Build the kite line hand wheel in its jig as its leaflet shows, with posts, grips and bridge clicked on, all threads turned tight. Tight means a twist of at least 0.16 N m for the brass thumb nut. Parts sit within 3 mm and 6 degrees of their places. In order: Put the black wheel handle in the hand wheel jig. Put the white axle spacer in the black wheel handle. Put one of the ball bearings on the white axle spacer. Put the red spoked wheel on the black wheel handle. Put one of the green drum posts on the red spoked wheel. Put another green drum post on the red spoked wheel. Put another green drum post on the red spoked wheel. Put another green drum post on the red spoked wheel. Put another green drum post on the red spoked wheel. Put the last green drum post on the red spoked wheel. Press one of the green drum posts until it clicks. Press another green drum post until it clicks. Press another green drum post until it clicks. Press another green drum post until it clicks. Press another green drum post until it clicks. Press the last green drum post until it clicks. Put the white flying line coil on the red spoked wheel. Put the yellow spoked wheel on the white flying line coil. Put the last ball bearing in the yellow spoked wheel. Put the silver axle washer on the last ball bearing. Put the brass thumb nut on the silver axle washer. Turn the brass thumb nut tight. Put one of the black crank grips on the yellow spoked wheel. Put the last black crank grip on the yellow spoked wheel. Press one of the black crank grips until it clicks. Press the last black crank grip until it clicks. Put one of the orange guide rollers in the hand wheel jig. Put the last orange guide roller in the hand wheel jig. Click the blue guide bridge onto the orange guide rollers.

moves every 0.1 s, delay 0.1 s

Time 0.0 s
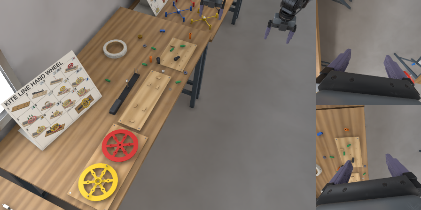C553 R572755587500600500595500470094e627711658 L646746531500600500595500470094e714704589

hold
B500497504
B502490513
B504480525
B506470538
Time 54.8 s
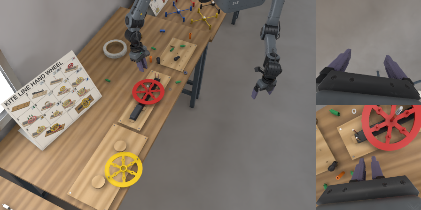C553 R480805540514598490442500419020e505668560 L650840517500600500594500534094e669798605

R500505529514489521500
R500505528513489522500e523497477
R500506528512489522500e510500489
R500506528511489523500e497506496
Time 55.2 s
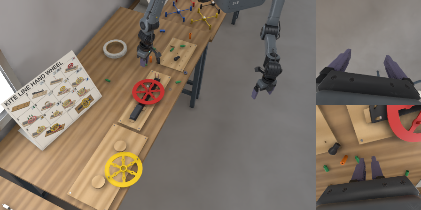C553 R480808552481598509456500410020e514667551 L650840517500600500594500534094e669798605

R500505526510490522500e489513496
R500504522507492519500e487518493
R500503514504494513500e490517493
R500503506e494511496
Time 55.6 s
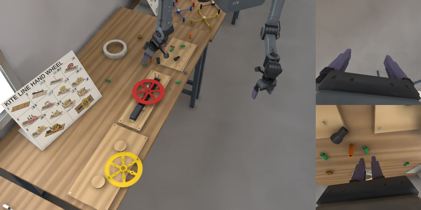C553 R480810562454587515469500405020e509673549 L650840517500600500594500534094e669798605

Re497505499
hold
R500501499
hold
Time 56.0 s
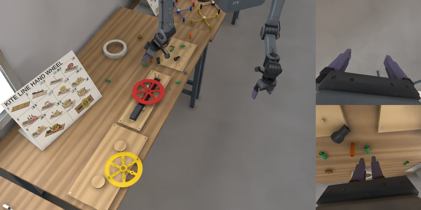C553 R480810562453587515469500405020e509674548 L650840517500600500594500534094e669797605

hold
R501513500
R501526500501500501500
R501525501
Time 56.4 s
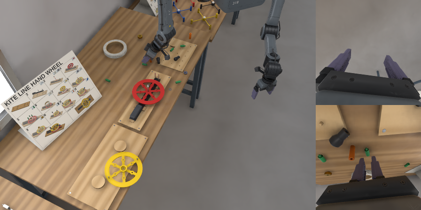C553 R480816562452587516469500405020e505680547 L650840517500600500594500534094e669797605

R500518500
R500509499
R500503500
hold
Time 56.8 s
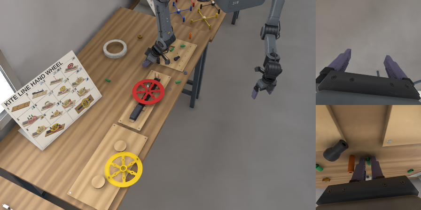C553 R480821562452586516469500405020e502686546 L650840517500600500594500534094e669797605

R500500500500500500480
hold
hold
hold
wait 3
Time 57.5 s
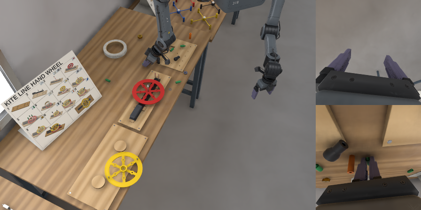C553 R480821562452586516469500405011e502686546 L650840517500600500594500534094e669797605

hold
R500484496499502497500
R500470490498503494500
R500472478495506487500
R501482468492509480500
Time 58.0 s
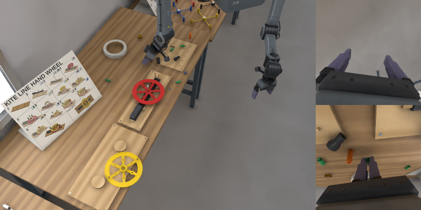C553 R481812557462591515464500407011e507672552 L650840517500600500594500534094e669797605

R500486463490510477500
R500487463489510477500
R501487463488510477500
R501488462487510478500
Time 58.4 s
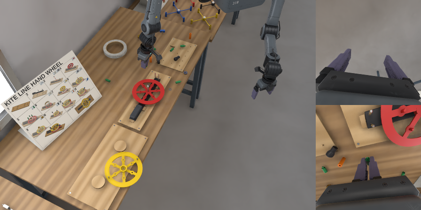C553 R481805541497600502450500413011e503666565 L650840517500600500594500534094e669797605

R501488462486510479500
R501487463486510479500
R501488463485510480500
R501488463484510481500
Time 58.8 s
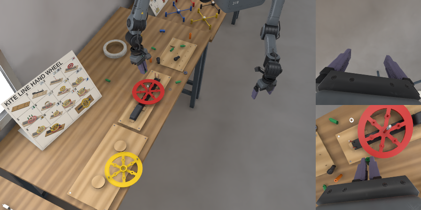C553 R481800524526594479437500422011e494672577 L650840517500600500594500534094e669797605

R501488463483510481500
R501488462482510482500
R501488462482511483500
R501489463481511483500
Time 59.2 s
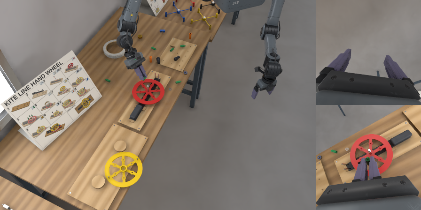C553 R482794508545575451426500433011e484685587 L650840517500600500594500534094e669797605

R501497464481510485500
R501507467482510487500
R501523479488507492500
R501534492495503497500
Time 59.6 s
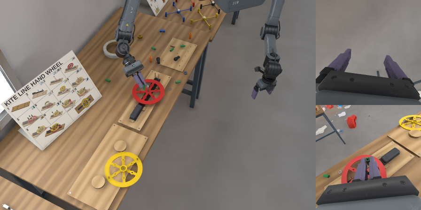C553 R482798495549552430418500442011e478703587 L650840517500600500594500534094e669797605

R500526499
R499511500
hold
R499501500
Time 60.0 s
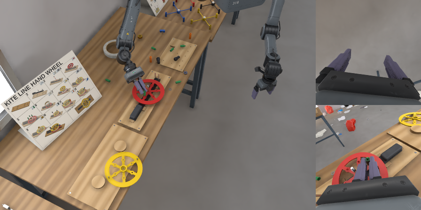C553 R482805494549551429418500443011e478709583 L650840517500600500594500534094e669797605

hold
hold
R500502499
R500503498
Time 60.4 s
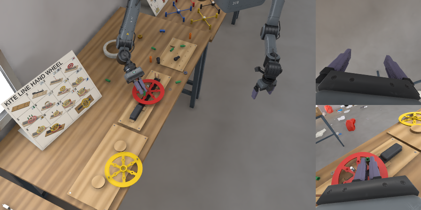C553 R482805494549551429418500443011e478709583 L650840517500600500594500534094e669797605

R500504499
R501505500
R501505500
R500505500
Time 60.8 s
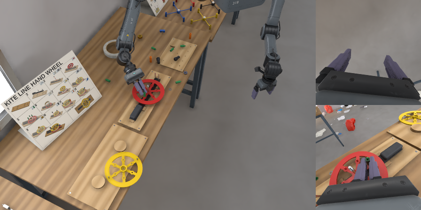C553 R482807494549551429418500443011e478711582 L650840517500600500594500534094e669797605

hold
R500501500
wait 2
R500500500500500499510
hold
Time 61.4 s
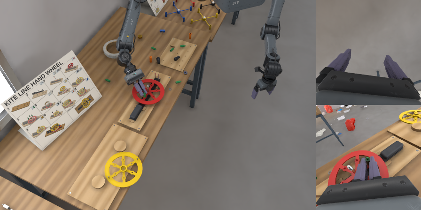C553 R482808494549551429418500443011e478712581 L650840517500600500594500534094e669797605

hold
hold
hold
hold
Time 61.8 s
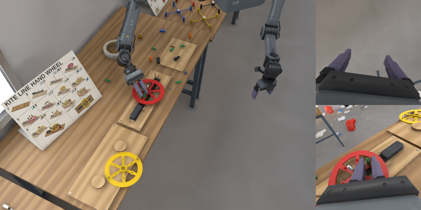C553 R482808494549550429418501443021e478712581 L650840517500600500594500534094e669797605

R500491500
R500473500
R494465503503506502500
R487468508507516504500
